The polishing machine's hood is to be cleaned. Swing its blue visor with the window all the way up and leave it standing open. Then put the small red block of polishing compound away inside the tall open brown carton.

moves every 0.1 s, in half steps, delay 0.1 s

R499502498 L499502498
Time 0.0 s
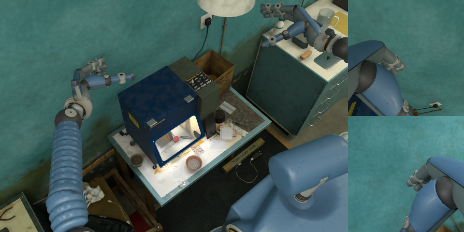C556 R593724515407534516509479597153t526483696i537667699m507668700r478668694e746758442 L440728456572521566570472434154t526517696i537333699m507332700r478331694e444695286

R501500497i499500500m500497500
R498502501i496500500m500469498r500484502
R494502506i493500499m501431477r500434490
R493504507i492500499m503417440r502408454
Ri494501499m503442434r504425417
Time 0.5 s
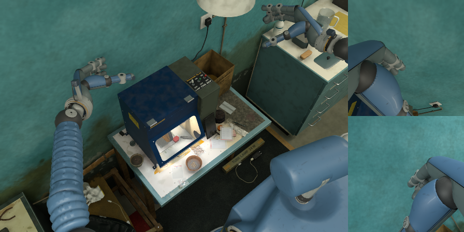C556 R593724515407534516509479597129t526483696i531666698m508610684r478617689e746758441 L440727456572522566570472434154t526517696i537333698m507332700r478331694e445695286

Ri497500500m502477456r504468430
hold
R499502498m501499491r500500490
Rt500501500m501500493
R500508500501500497500t500509502i500492502 L502510496499498498500
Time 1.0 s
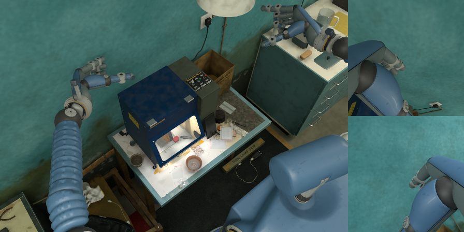C556 R593724515407534516509479597110t527482696i527667698m511570623r482564607e746758442 L440727456572522566570472434154t526517696i537333698m507332700r478331694e444695286

R498516508503498493500t500515502i500489502 L503524498498496494500
R499536520502498484500t500513501i500487501 L510550493497494488500
R499558534505496475500 L513580491494490480500
R502582544505494468500i499497498 L518608483492486474500
R506600549506494462500t500500498i499493499 L521626477491482468500
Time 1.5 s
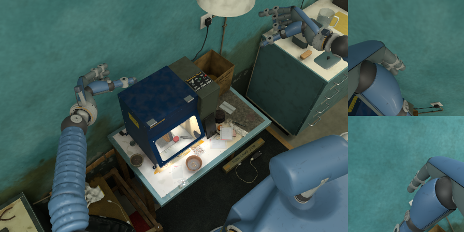C556 R593732519411543515505476597084t527499701i527649700m511570620r481564607e745758443 L442736455570518569570465438154t526517696i537333698m507332700r478331694e444696285

R515612548508494461500t500504498i500490499 L522634471490480466500
R521616543508496461500t500510500i500489500 L520638465490480466500
R527620537506496465500t500511500i500488500 L520638461488480467500
R531622530505496468500t500511500i500487500 L516638456489482469500
R533624521505496471500t500510500i500495500e510496479 L514634452489482469500
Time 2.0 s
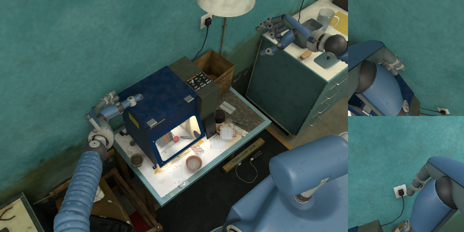C556 R597754528424564514493471596069t527508698i526635700m511570620r481564607e745758443 L446761450562507578568446451154t526517696i537333698m507332700r478331694e438708278

R537626516504496473500t500510500i500496500e513494477 L513634451490482471500
R537626509502498474500t500499500i500499500e515492476 L514632448490480471500
R537628505502498477500t500506500i501489500m500500497r500500498 L514634445490480471500
R537626497501498480500t500503500i500499500m499500500r500501500 L516632444490478471500
R536628493501496483500t500505500m500500501r500500501 L515632442491478472500
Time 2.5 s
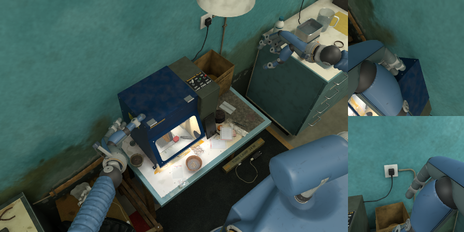C556 R607785531439578513483471594051t527519698i527622700m511570618r481564605e748757438 L449793438547499588560427467154t526517696i537333698m507332700r478331694e431728270

R533630488498496487500t499503500r500500501 L518630443491478472500e492590462
R530630483498498489500t500502500 L516630441493478471500e496572476
R523632477497498492500 L522628442493476471500e497556488
R517630472498498494500 L528628444493474471500e495546503
R511632466498498497500 L535628448493474471500e491538523
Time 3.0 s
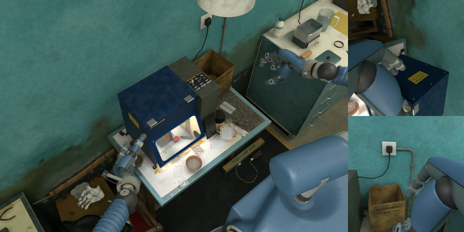C556 R614814528445583512478472594049t526523698i527626700m511570620r482565607e751757432 L452820426529496595547414481154t527517696i537333698m507332700r478331694e429748263

R505630463497498499500 L540628452494472468500e486530545
R495630460495498503500 L549626458494470468500e482528574
R488628456493498504500 L558624464494468468500
R476622453494498506500 L570614475496470469500
R468614452496498508500e487540523 L578604487496470469500e486546643
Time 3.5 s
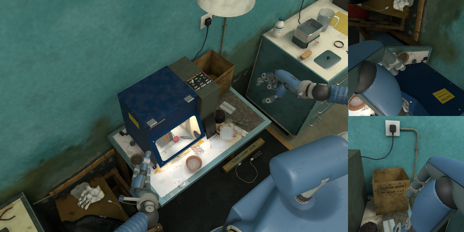C556 R615839520443582509477474594049t527523698i527626700m511570620r482565607e751763431 L460844416508494599532406492154t527517696i537333698m507332700r478331694e427757273

R463606450496498508500e480530535 L587592501497470471500e493558657
R459598453494498509500e473518546 L598580514499470472500e506574669
R461586459494498509500e471512550 L606574526500470471500
R467564469496498508500e474508544 L607560535502474474500
R477542479 L594546537502478477500
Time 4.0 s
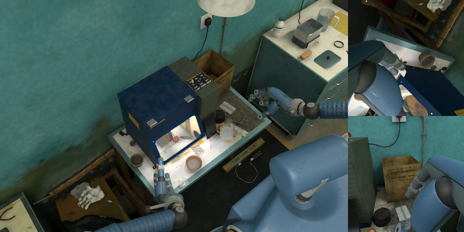C556 R606862509437577506478475594049t527523698i527626700m511570620r482565607e747771439 L480865417481495598510401497154t527517696i537333698m507332700r478331694e426775304

L569530529502486484500
R495510496497500499500 L542516520501492490500
L518508510
hold
hold
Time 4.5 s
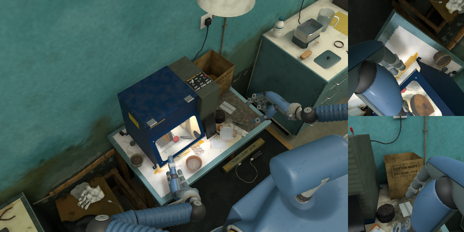C556 R604866507436576505479476595049t527523698i527626700m511570620r482565607e744772442 L492870422470496595502400496154t527517696i537333698m507332700r478331694e433790323

hold
hold
hold
R496502501 L496504501
R494504502 L494506502
hold
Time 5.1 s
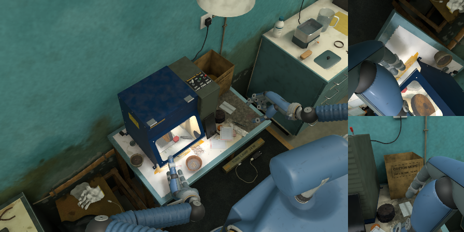C556 R604866507436576505478476595049t527523698i527626700m511570620r482565607e744771443 L492870422471496596501400497154t527517696i537333698m507332700r478331694e433790322

hold
hold
L497508507502500499500
L493512514503500501500
L486518530506500501500
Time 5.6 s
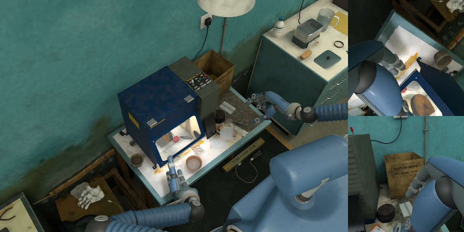C556 R604866507436576505478476595049t527523698i527626700m511570620r482565607e744771443 L492870423471496596501400496154t527517696i537333698m507332700r478331694e433790322

L481522544508500502500
L476524559511500502500
L474522565514500503500
L477516563518500505500
L482508550519500507500
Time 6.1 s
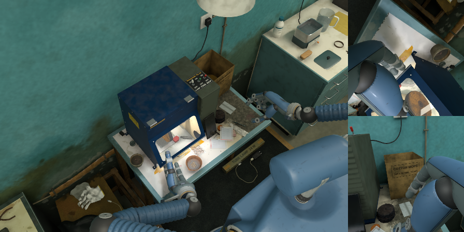C556 R604866507436576505478476595049t527523698i527626700m511570620r482565607e744771443 L488874434471486595504401487154t527517696i537333698m507332700r478331694e436794326

L490502525524502508500
L498492501528504510500
L507486478528508510500i500503501
L517480465525512512500i500505502
L527474451519518514500i500509503
